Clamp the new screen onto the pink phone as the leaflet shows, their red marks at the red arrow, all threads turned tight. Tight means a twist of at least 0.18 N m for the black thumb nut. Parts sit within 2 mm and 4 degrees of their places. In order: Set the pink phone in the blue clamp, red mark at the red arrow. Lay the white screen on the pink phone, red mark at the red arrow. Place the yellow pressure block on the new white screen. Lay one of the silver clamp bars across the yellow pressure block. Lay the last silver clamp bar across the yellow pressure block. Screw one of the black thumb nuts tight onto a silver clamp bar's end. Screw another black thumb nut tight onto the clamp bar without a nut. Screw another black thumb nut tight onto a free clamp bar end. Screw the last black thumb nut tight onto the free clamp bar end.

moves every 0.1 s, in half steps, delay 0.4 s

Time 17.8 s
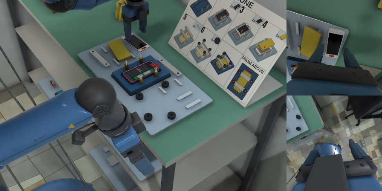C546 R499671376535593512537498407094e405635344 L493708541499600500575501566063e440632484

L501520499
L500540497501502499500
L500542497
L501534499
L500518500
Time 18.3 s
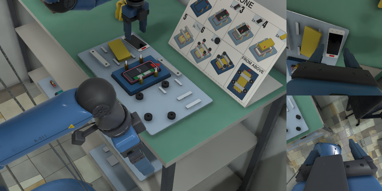C546 R499671376535593512537498407094e405635344 L493709541499600500575501566063e440632484

L500504500500500500484
hold
hold
hold
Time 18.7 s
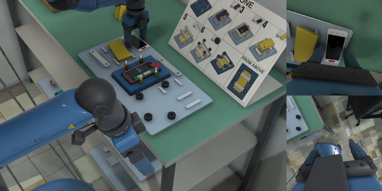C546 R499671376535593512537498407094e405635344 L493717541500600500576500565063e442631485

hold
hold
L499498499
L499482499500500500492
L500462500501498499500
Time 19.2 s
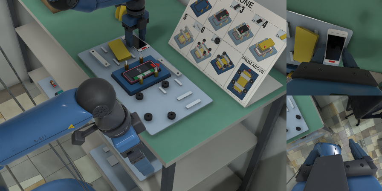C546 R499671376535593512537498407094e405635344 L493717541500600500576500565053e442631485

L502440487500488500500
L502432468500474500500
L508446438500448500500
L511468413497424500500
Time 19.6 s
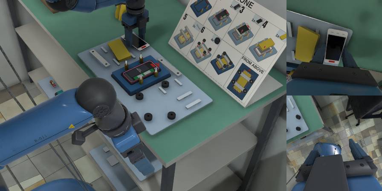C546 R499671376535593512537498407094e405635344 L493713541500600501575499566053e440632484

L512482398497412500500
L513490394500408500500
L513494394500408500500
L512494398499412499500
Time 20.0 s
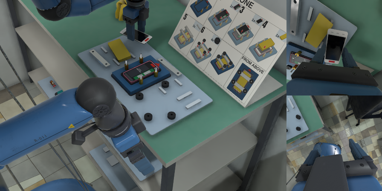C546 R499671376535593512537498407094e405635344 L494701528500600501546499589053e435635475

L511494407499418499500
L511496418497428500500
L507508444497450500500
L502522470499474499500
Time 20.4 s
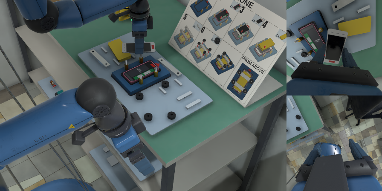C546 R499671376535593512537498407094e405635344 L497699508500600501487499599053e429637467

L502518487499490499500
hold
hold
hold
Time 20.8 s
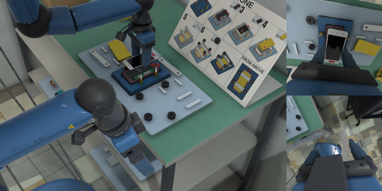C546 R499671376535593512537498407094e405635344 L498701492500600501443500582053e425638462

hold
L500500500
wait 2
L500514503500498500500
L501530504501498499500
L501536501
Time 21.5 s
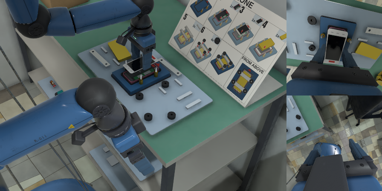C546 R499671376535593512537498407094e405635344 L499702492500600500442500582053e425638462

L500534500
L500524500
L500514500
L500506500
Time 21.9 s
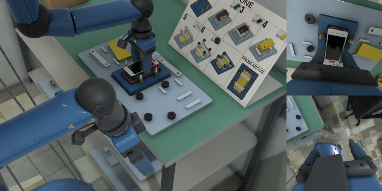C546 R499671376535593512537498407094e405635344 L499707492501600501441500581053e425638462

hold
hold
L500502500500500500510
L500502500500500500508
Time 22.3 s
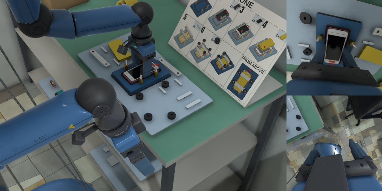C546 R499671376535593512537498407094e405635344 L499711493501600501442500581053e426638462

hold
hold
hold
hold
L499488499
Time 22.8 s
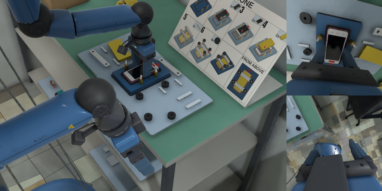C546 R499671376535593512537498407094e405635344 L499711493501600501442500581062e426638462

L499466499
L497450508509512497500
L489442524524532491500
L483450538541550486500
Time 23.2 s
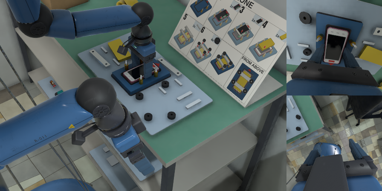C546 R499671376535593512537498407094e405635344 L499710492501600501442500581061e426638462

L480466546556564486500
L476478550562572496500
L470484553563572512500
L469492551559568530500
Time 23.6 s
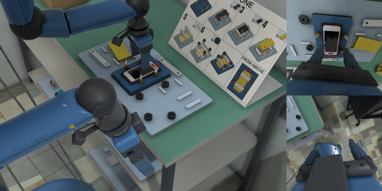C546 R499671376535593512537498407094e405635344 L497699497509598517460488591061e417639459

L467502550549564550500
L463512548536558565500
L462518544523552577500
L462520538512544582500
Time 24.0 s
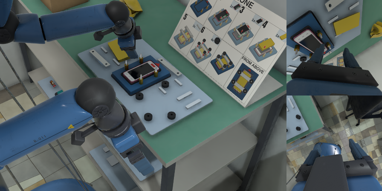C546 R499671376535593512537498407094e405635344 L491695508520584550513447584061e403637454

L464518534503538579500
L471520527500530564500
L481524518500518541500
L491518508499508523500
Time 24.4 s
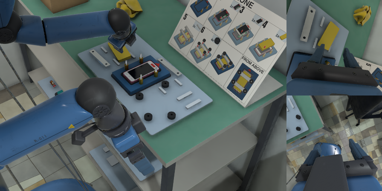C546 R499671376535593512537498407094e405635344 L482699518498579562572458556061e409638456

L496508501
hold
hold
hold
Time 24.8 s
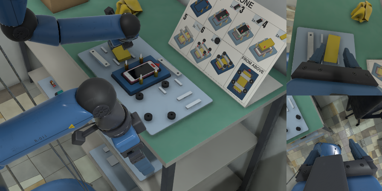C546 R499671376535593512537498407094e405635344 L478703522480575563589487543061e417639459

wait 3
L500518506500502500500
L498534513
L497532517
L497526517
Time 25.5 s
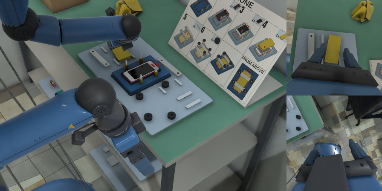C546 R499671376535593512537498407094e405635344 L478704522480575563589488543061e417639459

L497520514
L497514511
L497508508
L497502503501500501484
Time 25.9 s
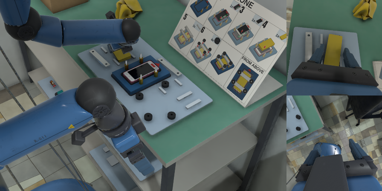C546 R499671376535593512537498407094e405635344 L477710525480575563590488542061e419639460

hold
hold
hold
hold
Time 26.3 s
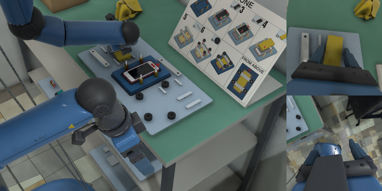C546 R499671376535593512537498407094e405635344 L477713527480575563590488542061e420638460

hold
L500498500500500500492
L500482500
L501462499499502499500
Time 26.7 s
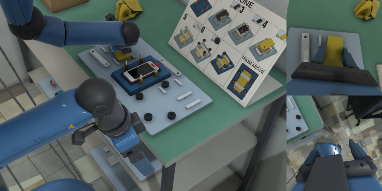C546 R499671376535593512537498407094e405635344 L477713527480575563590488542051e420638460

L505442490496510501500
L513432479491522503500
L530448458486548505500
L544472439481572507500
L552488429486584505500
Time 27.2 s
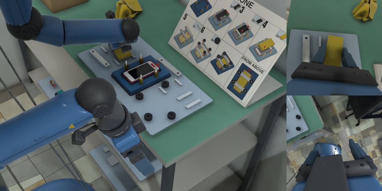C546 R499671376535593512537498407094e405635344 L477707527482576563591488541051e417639459

L553494428493590504500
L553496428499590501500
L553494428506588497500
L547494433513580493500
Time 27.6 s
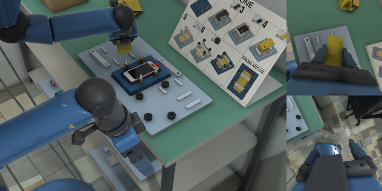C546 R499671376535593512537498407094e405635344 L483698518499581558599494509051e409638456

L540496443516568493500
L527508461511544495500
L513522479507522496500
L506518492503510497500
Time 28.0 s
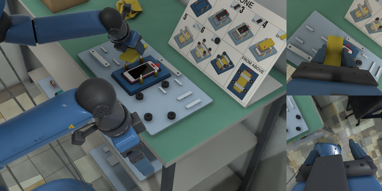C546 R499671376535593512537498407094e405635344 L496696501538581545579497439051e396636453

hold
hold
hold
hold
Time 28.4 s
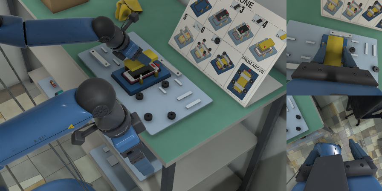C546 R499671376535593512537498407094e405635344 L501698493552576538559500419051e394636453

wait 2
L500516500
L499530501500500503500
L499534501
L500532500
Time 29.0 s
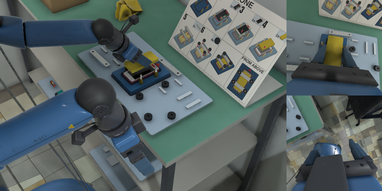C546 R499671376535593512537498407094e405635344 L501699494553576538558500419051e394636453

L499524499
L499514499
L499506499
hold
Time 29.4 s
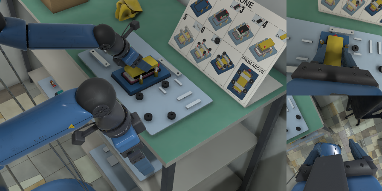C546 R499671376535593512537498407094e405635344 L501706494552577538558501419051e396636454

hold
hold
L500502500500500500510
L500502500500500500508
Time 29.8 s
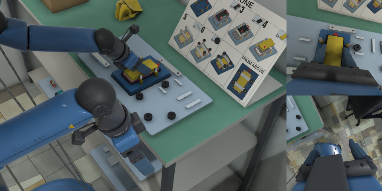C546 R499671376535593512537498407094e405635344 L501708494552577538558500419051e397636454

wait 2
L501496501
L501478501
L497460503499496501470
L479454509490476507500
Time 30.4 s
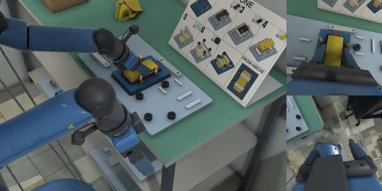C546 R499671376535593512537498407094e405635344 L500708493552577538558500419059e397636454

L458458520483454511500
L440480529478432512500
L428502535480414514500
L425510537488406514500
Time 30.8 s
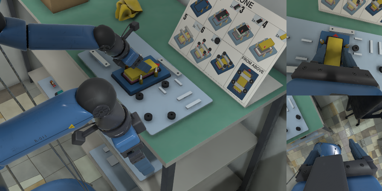C546 R499671376535593512537498407094e405635344 L500702494550578538561500421037e395636453

L424510539495404513500
L422510537505404511500
L421508536515406510500
L427506533525414509500
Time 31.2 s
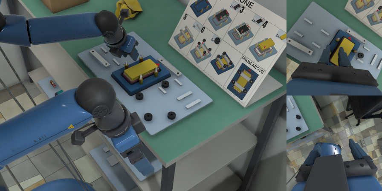C546 R499671376535593512537498407094e405635344 L486699500519587545594497465029e399637454

L437508529528426506500
L457518519521452505500
L480528508511476503500
L493520504
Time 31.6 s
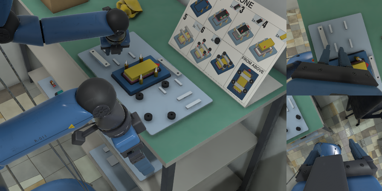C546 R499671376535593512537498407094e405635344 L469701508479584549594504534029e408638456

L499506501
hold
hold
hold
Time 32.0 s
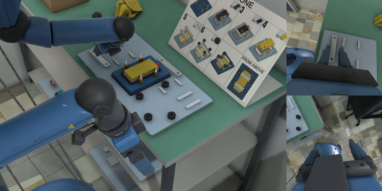C546 R499671376535593512537498407094e405635344 L462705512461577550579500562029e412638457

hold
hold
L494516505
L491530511
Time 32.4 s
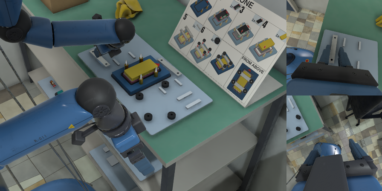C546 R499671376535593512537498407094e405635344 L461706512461577551579500562029e412638457

L491528514501498501500
L490524512
L491520511
L493514510
L496506507
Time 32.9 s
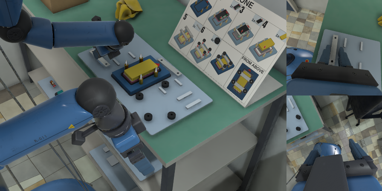C546 R499671376535593512537498407094e405635344 L460709513460577550579500562029e413638457

L499502501500502500485
hold
hold
hold
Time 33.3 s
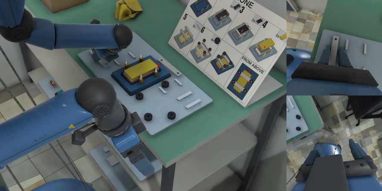C546 R499671376535593512537498407094e405635344 L458714516459576550578500563029e414639457

hold
hold
L500496500500500500492
L500480500
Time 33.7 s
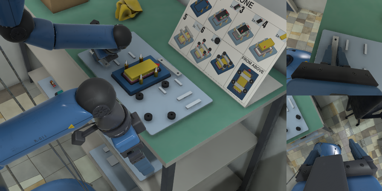C546 R499671376535593512537498407094e405635344 L458714516460576551579500562019e414639457

L501462499
L511444495
L526434489500500500500
L553446480
L580466471500502500500
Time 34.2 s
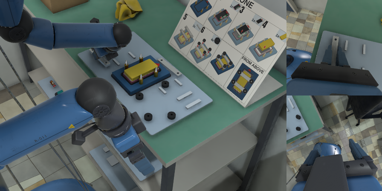C546 R499671376535593512537498407094e405635344 L459710516460576551579500562019e412638457

L597482466
L602490462499502501500
L602492462499504501500
L597492463
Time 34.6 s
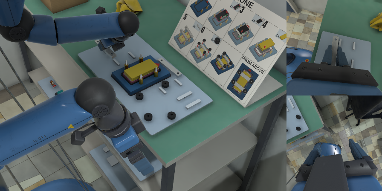C546 R499671376535593512537498407094e405635344 L467699512461576551579500561019e414639458

L589492466500502497500
L574496471
L547508480499502499500
L524518491
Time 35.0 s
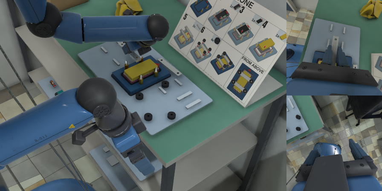C546 R499671376535593512537498407094e405635344 L492696503461576552580501559019e437636462

L507516499
L500506500
hold
hold
